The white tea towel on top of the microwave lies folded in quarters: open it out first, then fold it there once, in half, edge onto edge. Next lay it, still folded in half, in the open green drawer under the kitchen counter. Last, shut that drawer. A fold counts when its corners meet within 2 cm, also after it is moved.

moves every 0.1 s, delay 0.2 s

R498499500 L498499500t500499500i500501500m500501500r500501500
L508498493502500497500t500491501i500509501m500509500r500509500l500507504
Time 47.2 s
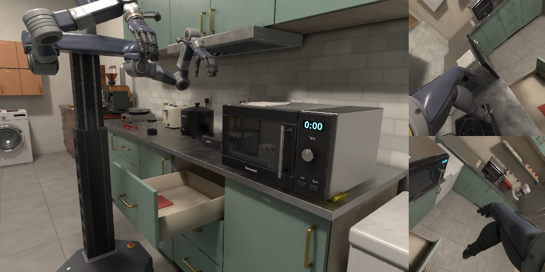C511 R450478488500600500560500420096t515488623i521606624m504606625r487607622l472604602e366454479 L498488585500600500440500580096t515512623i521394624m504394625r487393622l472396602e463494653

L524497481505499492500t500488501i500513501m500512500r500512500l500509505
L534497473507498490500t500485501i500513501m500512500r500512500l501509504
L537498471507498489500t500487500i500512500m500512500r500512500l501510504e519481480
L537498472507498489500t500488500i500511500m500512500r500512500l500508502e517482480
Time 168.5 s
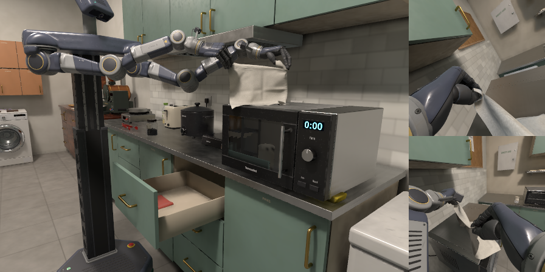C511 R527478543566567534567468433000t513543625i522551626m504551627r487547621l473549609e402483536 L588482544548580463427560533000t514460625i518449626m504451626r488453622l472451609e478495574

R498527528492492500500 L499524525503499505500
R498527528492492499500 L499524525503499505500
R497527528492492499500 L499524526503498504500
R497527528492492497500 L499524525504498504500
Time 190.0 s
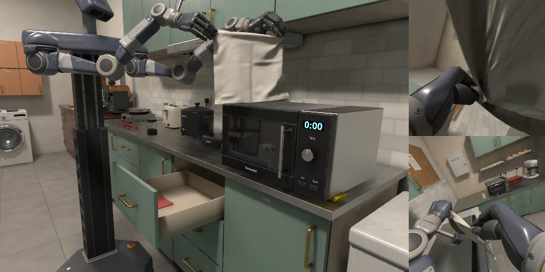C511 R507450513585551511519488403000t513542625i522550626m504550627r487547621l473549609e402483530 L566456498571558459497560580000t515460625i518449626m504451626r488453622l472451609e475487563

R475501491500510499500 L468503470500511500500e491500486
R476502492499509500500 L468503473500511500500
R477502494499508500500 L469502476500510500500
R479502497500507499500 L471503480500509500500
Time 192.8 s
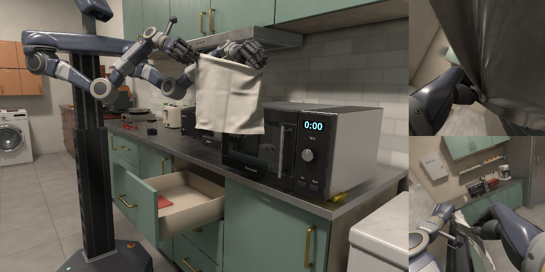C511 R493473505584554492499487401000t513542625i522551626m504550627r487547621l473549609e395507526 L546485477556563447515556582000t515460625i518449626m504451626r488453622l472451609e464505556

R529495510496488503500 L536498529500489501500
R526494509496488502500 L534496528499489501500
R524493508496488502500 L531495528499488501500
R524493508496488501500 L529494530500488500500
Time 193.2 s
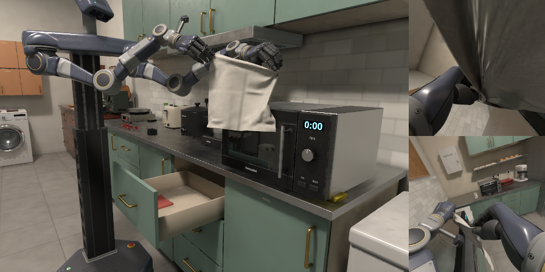C511 R507472510581558504517483403000t513543625i522551626m504550627r487547621l473549609e398498527 L563486490562565457499556583000t515460625i518449626m504451626r488453622l472451609e469500560

R524493509496488501500 L529494530500488500500
R523494510495487501500 L527494529499490501500
R521495512495487501500 L523496528499492501500
R515498515495489501500 L516499526499494501500
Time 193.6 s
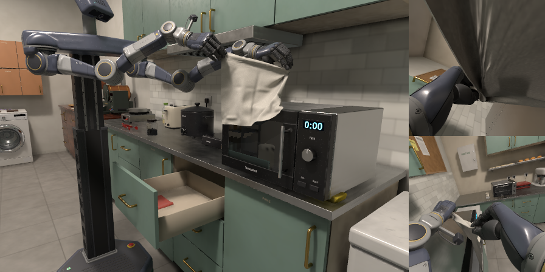C511 R519470514578561515535477409000t513543625i522550626m504551627r487547621l473549609e401488528 L578483503568566468483556581000t515460625i518449626m504451626r488453622l472451609e474496565

R508502519494490501500 L509502524499496501500
R502507524494490503500 L503504528498497502500
R498510529494490505500 L500506532498498503500
R495513533494490505500 L498509536499498503500
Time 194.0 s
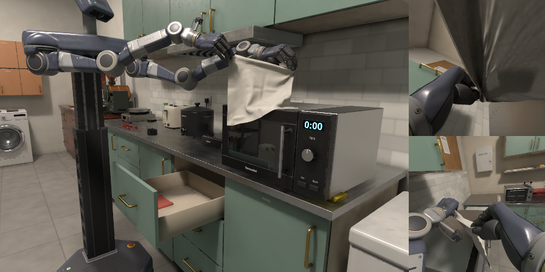C511 R526472523572565523552471419000t513543625i522550626m504551627r487547621l473549609e402479531 L585484517568567472475557578000t515460625i518449626m504451626r488453622l472451609e477495571

R494517536493490505500 L496511538499497503500e499516509
R494519536493489505500 L496513539498498503500e498515509
R495519535494489504500 L496513537498499503500
R497521532494490504500 L498514536499499504500
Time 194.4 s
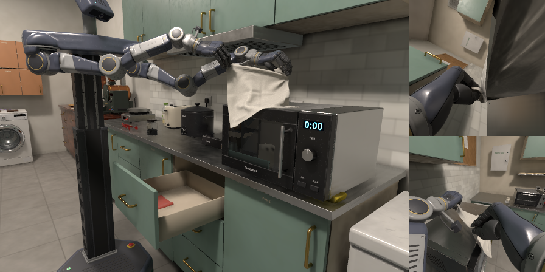C511 R525479536564572526564468430000t513543625i522551626m504551627r487547621l473549609e402482535 L585489531567570473470558576000t515460625i518449626m504451626r488453622l472451609e477501574

R498522532494490504500 L499515534499499504500
R498525532494490503500 L500517535498499503500
R498528533494490503500 L499520535498500503500
R498528531494491501500 L499521534499501503500
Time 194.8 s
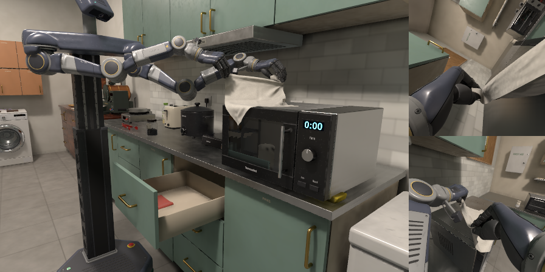C511 R524489551555579528576466444000t513543625i522550626m504551627r487547621l473549609e402485539 L584496547563572473466558574000t515460625i518449626m504451626r488453622l472451609e476506579

R497528530495492499500 L499520532499501502500
R496531530496491497500 L499522532498501502500
R497531529496491496500 L499522531498502503500
R497528525496493495500 L498519527499502503500
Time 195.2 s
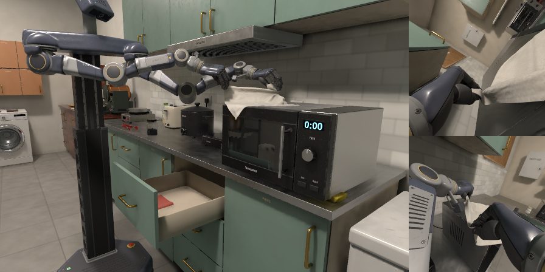C511 R524502565551581528583463458000t513543625i522550626m504551627r487547621l473549609e401490544 L585505562560574470464558573000t515460625i518449626m504451626r488453622l472451609e477510586

R496522521497495495500 L498515522499501502500
R496512512499497497500 L498509513
hold
R497499499
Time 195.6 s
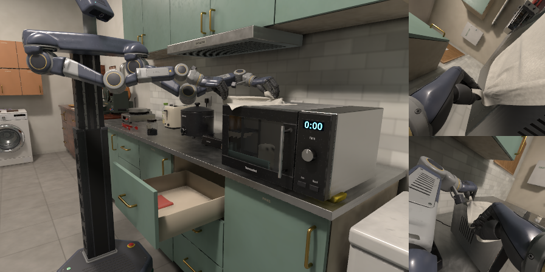C511 R524514575553580529584455468000t513543625i522550626m504551627r487547621l473549609e399497547 L585514573557576468463559572000t515460625i518449626m504451626r488453622l472451609e477512593

hold
hold
hold
L499499504m501506497
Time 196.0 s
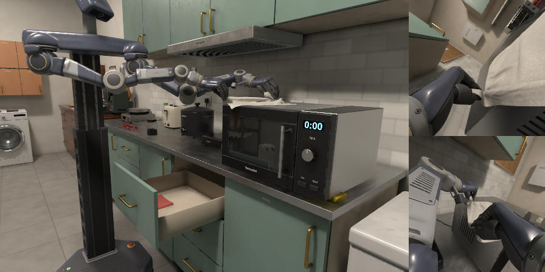C511 R524514575554579529584455468000t513543625i522550626m504551627r487547621l473549609e399498548 L585514573557576468463559572000t515460625i518449626m504451626r488453622l472451609e477512593

L499499507t502486494i502507497m500499498r499494501l499494501
L498498507t500503498i503489501m500487500r499486501l499484501
R496498500500500499500 L498499507t500516499i502483500m500482500r500478500l500479500
L500499508499499501500t499519500i501481500m500486500
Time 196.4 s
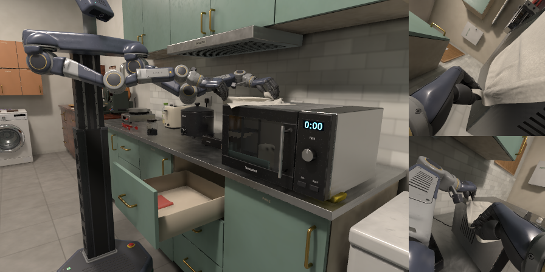C511 R524514575554579529584455468000t513543625i522550626m504551627r487547621l473549609e399498548 L585514575557576468463559572000t516459625i520448626m504450625r487450622l471448610e477511594

R497500499 L502499508498497503500t499514501i500489499m500490500r501491499l501492499
L503498509497496503500i500496499r500497499l501496499
L503499510497496502500
L504499511497496502500t500502500r500499500
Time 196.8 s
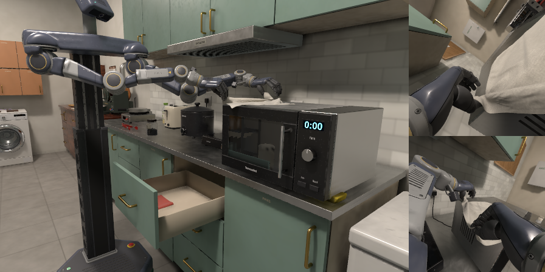C511 R524514575554579529583455468000t513543625i522550626m504551627r487547621l473549609e399498548 L586514578556577467460559570030t515475624i521429625m504431625r487430622l472429609e478510596

L504499511497495503500
L503498512497495504500t500503500
L504497514496494504500
L504496516495493504500
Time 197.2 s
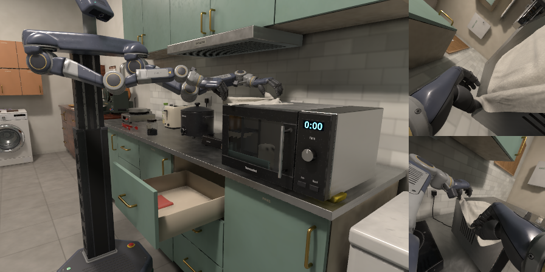C511 R524514575554579529583455468000t513543625i522550626m504551627r487547621l473549609e399498548 L588514583554577467452560564031t516476624i521429625m504430626r487429621l472427609e479509598

L503495516495493504500
L503491515496493504500t498501501
L502486514496494503500
L500479510498497502500t499499500
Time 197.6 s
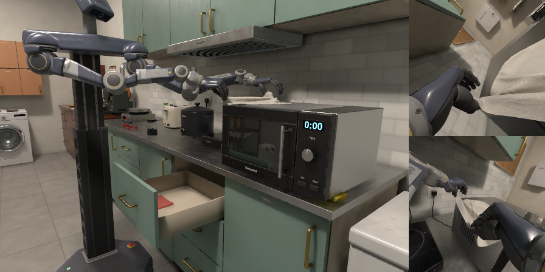C511 R524514575554579529583455468000t513543625i522550626m504551627r487547621l473549609e399498548 L591512590552579467442561554034t516478624i521429625m504430626r487429621l472427609e480507600

L498476506
L497484502t500498500
L498493501t500499500
L498498500
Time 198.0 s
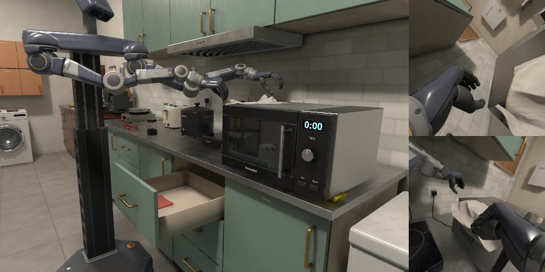C511 R524514575554579529583455468000t513543625i522550626m504551627r487547621l473549609e399499548 L592504594551579467438561550033t515478625i521429625m504430626r487429621l472427609e482503602

hold
hold
hold
hold
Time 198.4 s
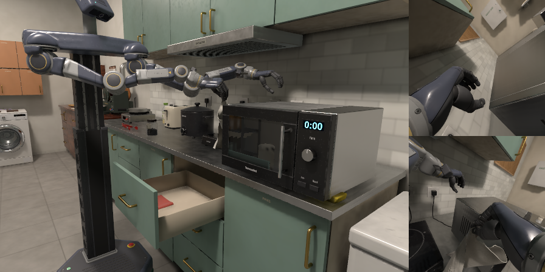C511 R524514575554579529583455468000t513543625i522550626m504551627r487547621l473549609e399498548 L592504594551579467438561550033t515477625i521429625m504430626r487429621l472427609e482502602

hold
hold
hold
hold
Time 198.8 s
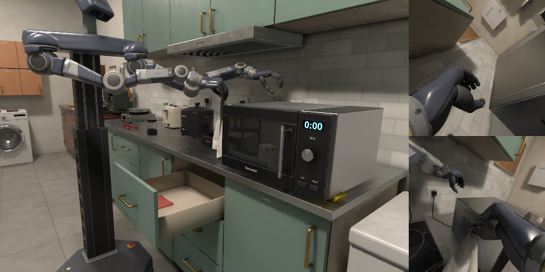C511 R524514575554579529583455468000t513543625i522550626m504551627r487547621l473549609e399499548 L592504594551579467438561550033t515477625i521429625m504430626r487429621l472427609e482502602

hold
hold
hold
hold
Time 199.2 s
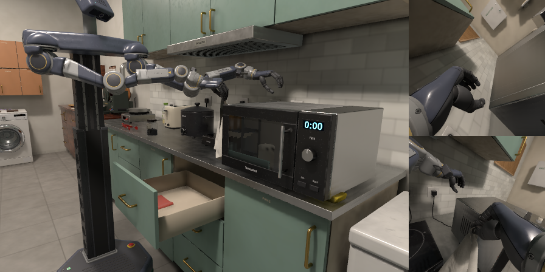C511 R524514575554579529583455468000t513543625i522550626m504551627r487547621l473549609e399499548 L592504594551579467438561550033t515477625i521429625m504430626r487429621l472427609e482502602

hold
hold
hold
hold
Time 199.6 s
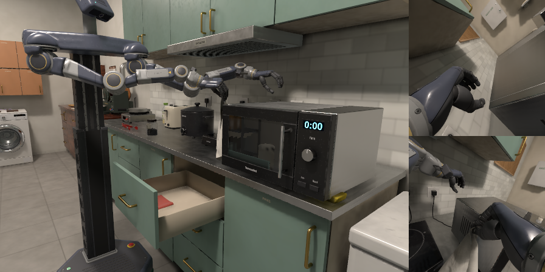C511 R524514575554579529583455468000t513543625i522550626m504551627r487547621l473549609e399499548 L592504594551579467438561550033t515477625i521429625m504430626r487429621l472427609e482502602

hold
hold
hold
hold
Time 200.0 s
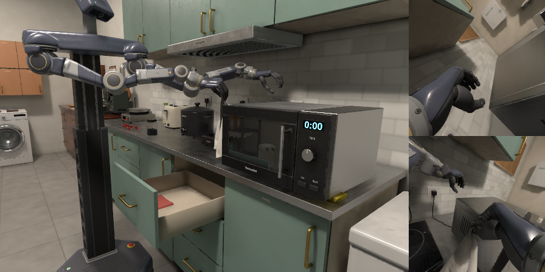C511 R524514575554579529583455468000t513543625i522550626m504551627r487547621l473549609e399499548 L592504594551579467438561550033t515477625i521429625m504430626r487429621l472427609e482502602

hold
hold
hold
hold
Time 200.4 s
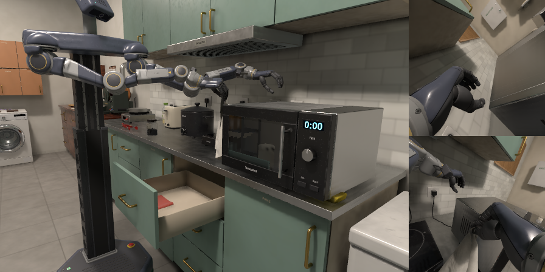C511 R524514575554579529583455468000t513543625i522550626m504551627r487547621l473549609e399499548 L592504594551579467438561550033t515477625i521429625m504430626r487429621l472427609e482502602

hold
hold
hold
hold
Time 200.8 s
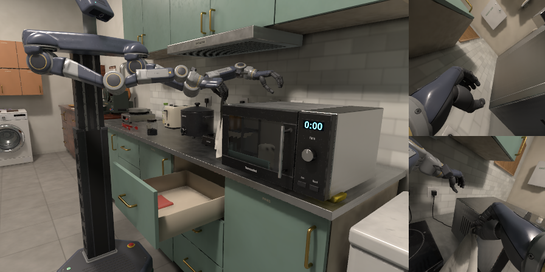C511 R524514575554579529583455468000t513543625i522550626m504551627r487547621l473549609e399499548 L592504594551579467438561550033t515477625i521429625m504430626r487429621l472427609e482502602

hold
R491481493499502500500 Lt500502500i500499501m500498500r500498500l500498500
R485464486498504500500 L496499499499500500500
R483458483497504500500 L490497495497499500500i500499500
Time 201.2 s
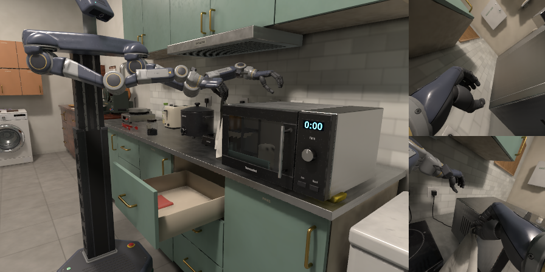C511 R524514575554579529583455468000t513543625i522550626m504551627r487547621l473549609e399499548 L592504594551579467438561550033t515477625i521429625m504430626r487429621l472427609e482502602

R483459483497504501500 L483495490495499501500
R482459483497504501500e504491490 L480495488495499502500
R481460482497504501500 L480496489494499502500
R480462481497504501500 L480496489494499502500
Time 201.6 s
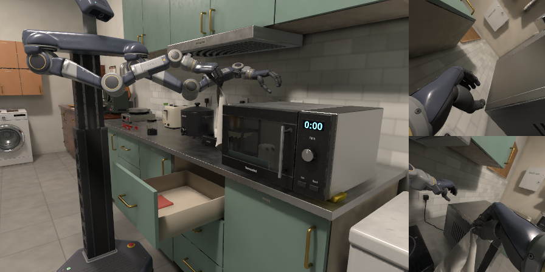C511 R517495567555580522581454464000t513543625i522550626m504551627r487547621l473549609e398501544 L587503591551578464437562546036t515479625i521428625m504428626r487427621l472425609e480506599

R479463480497505500500 L479496489494499503500
R476466478496506500500 L477496487492498503500
R473467476496506501500 L473496484491498503500
R472469475496506501500 L468497480489498504500e483519479
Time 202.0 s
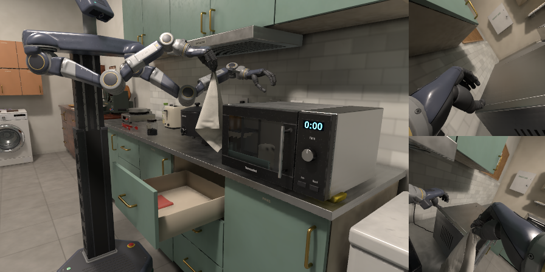C511 R509479558556581514579452461000t513543625i522550626m504551627r487547621l473549609e399498539 L579502585549576458434564539036t515479625i521428625m504428626r487427621l472425609e476514594

R472470473496506501500 L465497477487497505500
R472471473497505501500 L463497477486497505500
R472471473497505501500 L463497477486497505500
R475472471496506501500 L463498477486498505500
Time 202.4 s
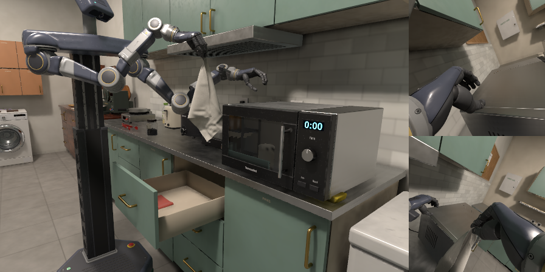C511 R497466546556583504576451457000t513543625i522550626m504551627r487547621l473549609e400496535 L565500576547570446428566524036t515479625i521428625m504428626r487427621l472425609e468523584

R480475467496507501500 L463498477486498505500
R486479465496506501500 L463498477486497506500
R492482463496506500500 L463497476486497506500
R497486462496506500500 L463498476486497505500e464516488
